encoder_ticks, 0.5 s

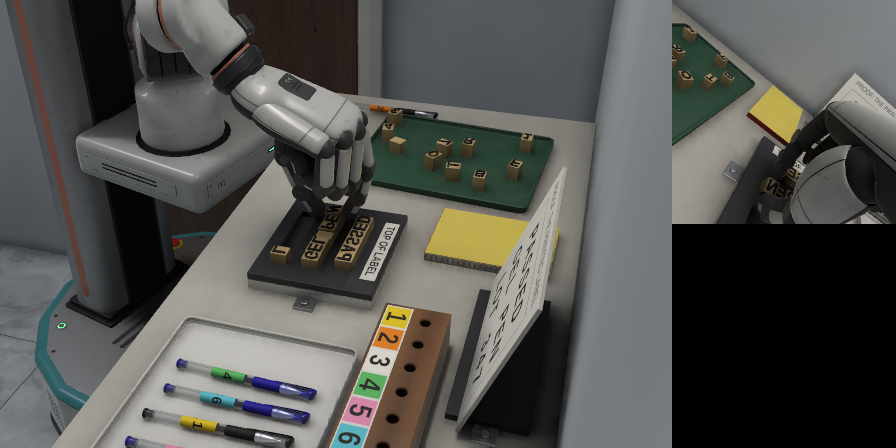R joints 43 6 109 34 58 -104, 552 -259 49, 12 1 -99, 95 28 12, 8, tips 30 42 176, 30 85 178, 7 57 90, -14 54 83, -30 54 78. Torso joints 295. Camera 1029 -981 598, -46 70 -55, 84 54 -2
2540,2118,3290,2440,2712,866,8,30,42,176,30,85,178,7,57,90,-14,54,83,-30,54,78,295

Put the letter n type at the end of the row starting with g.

2539,2107,3274,2418,2733,887,8,29,43,177,30,86,178,7,57,90,-14,54,83,-30,54,78,295
